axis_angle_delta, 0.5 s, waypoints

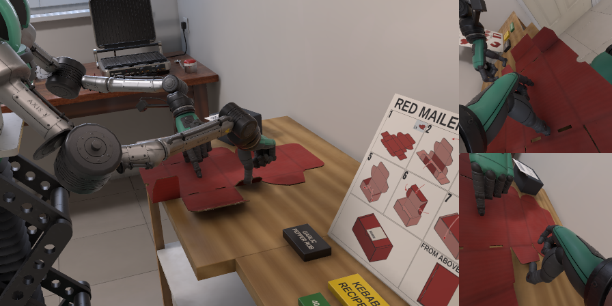R 562 -100 34, 8 9 -99, 58 81 12, 29, tips 15 17 107, 16 78 107, 6 44 74, -10 40 66, -22 39 60. L 453 74 13, 7 -2 -100, -5 100 -2, 72, tips 13 14 122, 15 -102 125, 6 -43 73, -10 -41 65, -21 -39 59. Base. Camera 200 -1184 543, 25 90 -36, 95 -30 -8

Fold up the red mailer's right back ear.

right position: 0.0 1.0 0.3; rotation: 0.72 0.54 -0.44 0.4; gripper: 2.8; thumb: 0.5 0.0 -0.1; index: 0.0 0.0 0.0; middle: 0.0 0.0 0.0; ring: 0.0 0.0 0.0; little: 0.0 0.0 0.0
left position: -0.1 0.0 -0.8; rotation: 0.73 0.68 -0.08 0.7; gripper: 5.7; thumb: 0.2 -0.5 0.2; index: 0.1 0.0 0.0; middle: 0.0 0.0 0.0; ring: 0.0 0.0 -0.1; little: 0.1 0.0 -0.1
base: 0.0 0.0 0.0
